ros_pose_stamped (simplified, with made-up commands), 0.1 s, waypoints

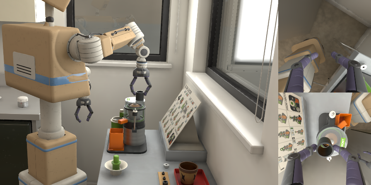R 495 -133 1069, -2 0 -100, -69 72 1, 42, tips 0 -29 146, 0 30 147. L 385 240 833, 0 -1 -100, 95 -30 0, 35, tips 0 26 146, 0 -26 146. Base. Camera -775 -1276 1525, 72 65 -26, 68 -73 4
right_pose: {position: {x: 0.4951, y: -0.1335, z: 1.0686}, orientation: {x: 0.374, y: -0.927, z: -0.005, w: 0.006}}
right_gripper: {position: 0.0424}
right_thumb: {thumb_x: 0.0000, thumb_y: -0.0290, thumb_z: 0.1460}
right_index: {index_x: 0.0000, index_y: 0.0301, index_z: 0.1470}
left_pose: {position: {x: 0.3854, y: 0.2401, z: 0.8325}, orientation: {x: 0.805, y: 0.593, z: -0.002, w: 0.001}}
left_gripper: {position: 0.0352}
left_thumb: {thumb_x: 0.0000, thumb_y: 0.0260, thumb_z: 0.1457}
left_index: {index_x: 0.0000, index_y: -0.0258, index_z: 0.1464}
base: {forward: 0.0000, left: 0.0000, turn_left: 0.000}

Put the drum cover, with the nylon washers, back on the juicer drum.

right_pose: {position: {x: 0.4952, y: -0.1335, z: 1.0677}, orientation: {x: 0.373, y: -0.928, z: -0.008, w: 0.006}}
right_gripper: {position: 0.0549}
right_thumb: {thumb_x: 0.0000, thumb_y: -0.0358, thumb_z: 0.1459}
right_index: {index_x: 0.0000, index_y: 0.0364, index_z: 0.1461}
left_pose: {position: {x: 0.3856, y: 0.2397, z: 0.8325}, orientation: {x: 0.805, y: 0.593, z: -0.002, w: 0.001}}
left_gripper: {position: 0.0353}
left_thumb: {thumb_x: 0.0000, thumb_y: 0.0261, thumb_z: 0.1457}
left_index: {index_x: 0.0000, index_y: -0.0259, index_z: 0.1463}
base: {forward: -0.0001, left: 0.0001, turn_left: 0.000}
